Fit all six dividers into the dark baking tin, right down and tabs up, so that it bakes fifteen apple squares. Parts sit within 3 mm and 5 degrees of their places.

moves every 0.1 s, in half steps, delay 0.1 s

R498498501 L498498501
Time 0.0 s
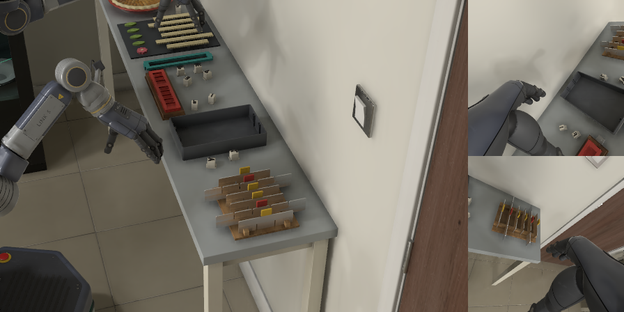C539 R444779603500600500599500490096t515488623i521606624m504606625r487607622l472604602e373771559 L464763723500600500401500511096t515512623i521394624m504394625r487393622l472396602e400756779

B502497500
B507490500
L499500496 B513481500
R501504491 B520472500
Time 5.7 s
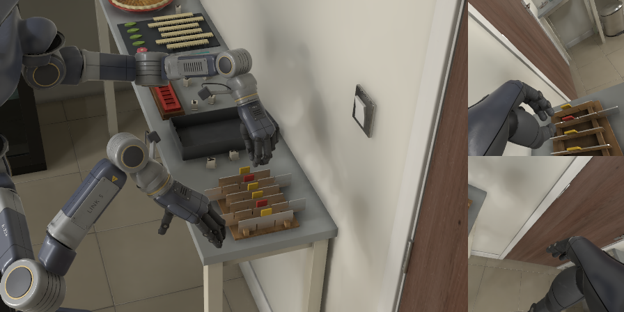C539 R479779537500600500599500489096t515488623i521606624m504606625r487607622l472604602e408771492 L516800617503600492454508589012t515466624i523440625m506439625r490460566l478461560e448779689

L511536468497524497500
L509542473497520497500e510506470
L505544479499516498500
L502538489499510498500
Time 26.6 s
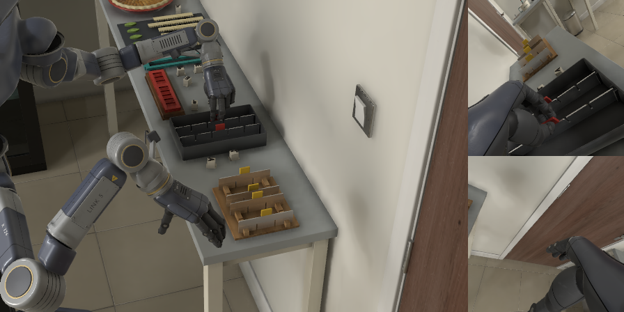C539 R479779537500600500599500489096t515488623i521606624m504606625r487607622l472604602e409771492 L489824703503600491471510595000t515462624i524447626m505447625r491460559l480463557e412793719

Lt500502500i500497500m500497500l500499500
Lt500503500i500496500m500496500
Ll501500500
Li500496500m500497500r500500501l501500500
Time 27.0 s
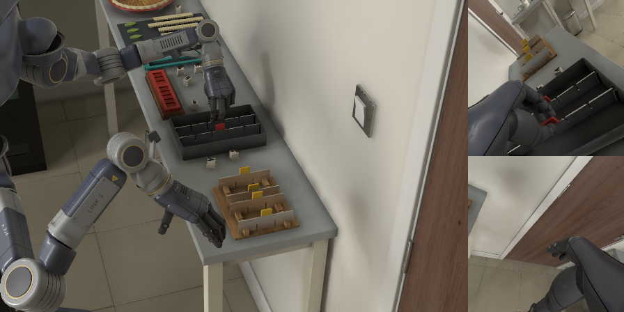C539 R479779537500600500599500489096t515488623i521606624m504606625r487607622l472604602e409771492 L489824703502600491471510595008t514466624i524443626m505443625r491460559l479462557e412793718

Lt501500500i500497500r500500503l500500501
Lt501500500i500497500m501498500r500500504
Lr500501503
L498486501r500500502l500499501
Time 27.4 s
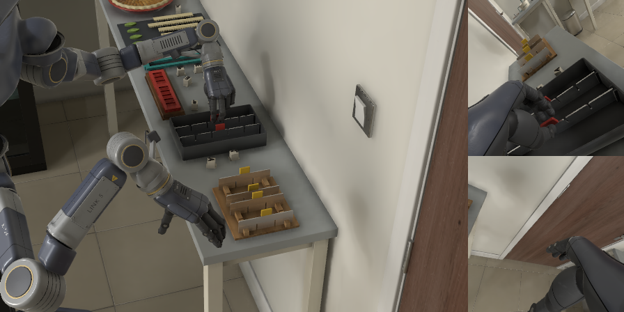C539 R479779537500600500599500489096t515488623i521606624m504606625r487607622l472604602e409771492 L489824703502600491471510595011t515466624i524440626m506440625r491460562l479462558e412793718

L498462501m501499500r500500502
L502446484
L511442457t500501500r499500502l500499501
L518454431
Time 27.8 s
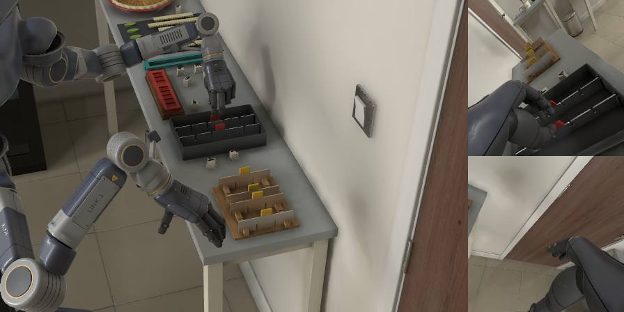C539 R479779537500600500599500489096t515488623i521606624m504606625r487607622l472604602e409771492 L490816701502600491471510595012t515466624i524439626m507440625r491460564l479461559e414790719

L525478413r500500502e528498483
L528496406e528504478
L529500403e533506474
L527500404e534506472
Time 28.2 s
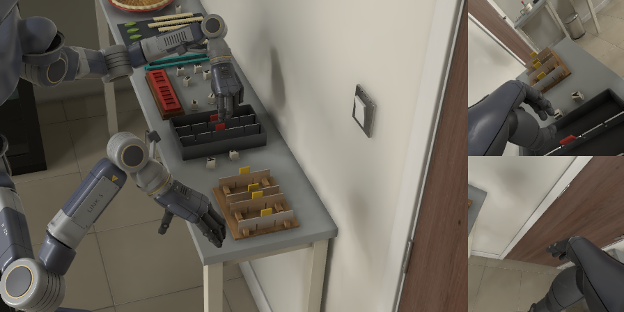C539 R479779537500600500599500489096t515488623i521606624m504606625r487607622l472604602e408771492 L496812682502600491471509595013t515467624i524439626m507439625r490460566l479461559e421790715

L527498404e538500470
L527498404499500498500
L528498406
L528500406
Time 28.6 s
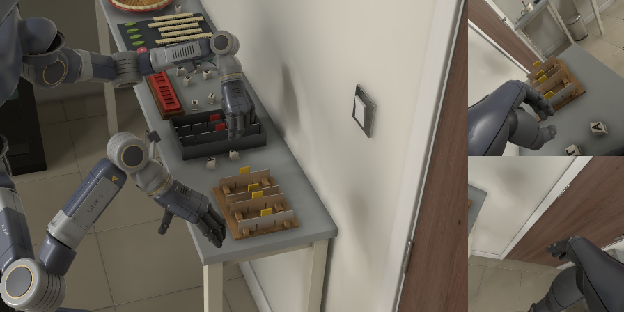C539 R479779537500600500599500489096t515488623i521606624m504606625r487607622l472604602e408771492 L503812660502600491471509595013t515467624i524439626m507439625r490460566l479461559e430790707

L528500406
L528498406e544486458
L528498406e543482456
L528498406e542482447
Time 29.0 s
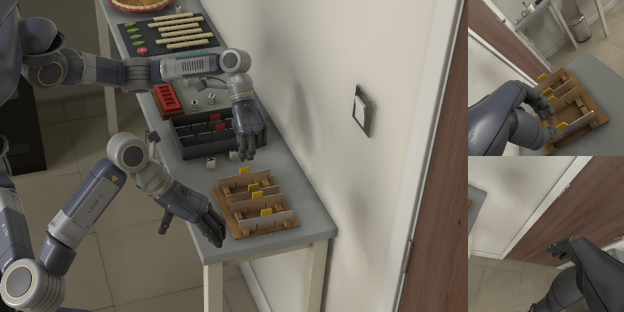C539 R479779537500600500599500489096t515488623i521606624m504606625r487607622l472604602e409771492 L511812636502600491471509595013t515467624i524439626m507439625r490460566l479461559e439787698

L528500406e540482442
L528498406e540480437
L528498406e536480433
L525500413e531480435
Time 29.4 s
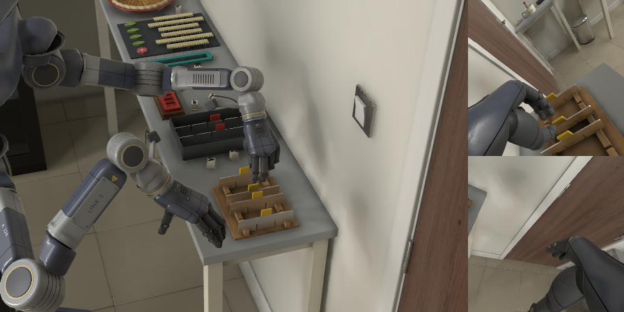C539 R479779537500600500599500489096t515488623i521606624m504606625r487607622l472604602e408771492 L517812618502600491471509595013t515467624i524439626m507439625r490460566l479461559e449783684

L520504428e523482442
L514510452
L506516476
L502514493
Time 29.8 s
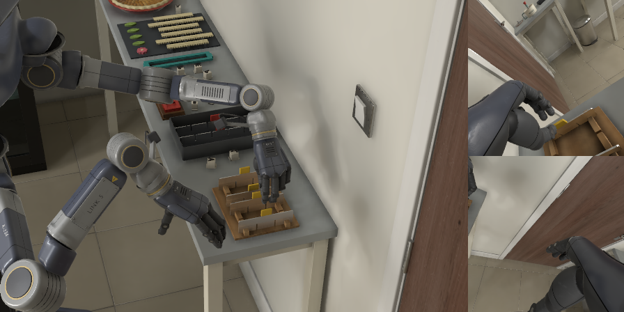C539 R479779536500600500599500489096t515488623i521606624m504606625r487607622l472604602e408771492 L522814603502600491471509595013t515467624i524439626m507439625r490460566l479461559e452781674

L497506499
hold
hold
hold
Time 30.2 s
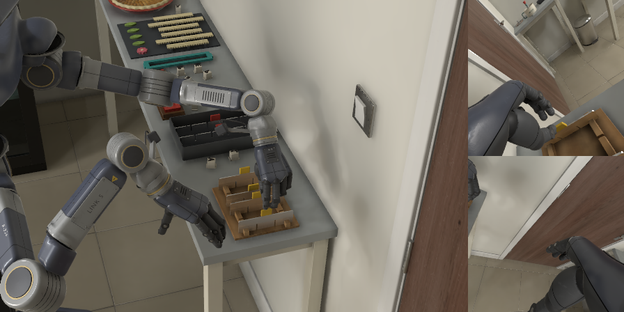C539 R479779537500600500599500489096t515488623i521606624m504606625r487607622l472604602e408771492 L522815603503600491471510595013t515467624i524439626m507439625r490460566l479461559e452781674

hold
hold
L497500503
hold
L497498503
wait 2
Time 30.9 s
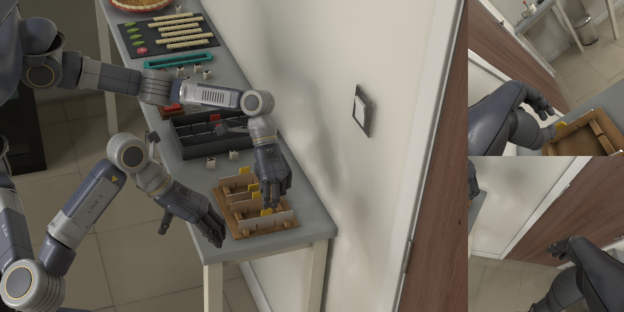C539 R479779537500600500599500489096t515488623i521606624m504606625r487607622l472604602e408771492 L522815603502600491471510595013t515467624i524439626m507439625r490460566l479461559e452781674

L498510501
L498522501
L498526501
L499524503
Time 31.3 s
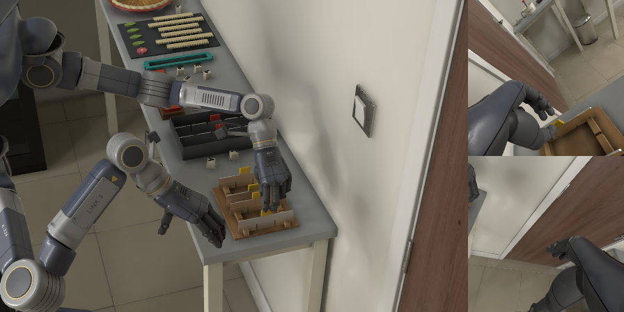C539 R479779537500600500599500489096t515488623i521606624m504606625r487607622l472604602e408771492 L522819603502600491471510595013t515467624i524439626m507439625r490460566l479461559e451783674

L497520503
L496514501
hold
hold
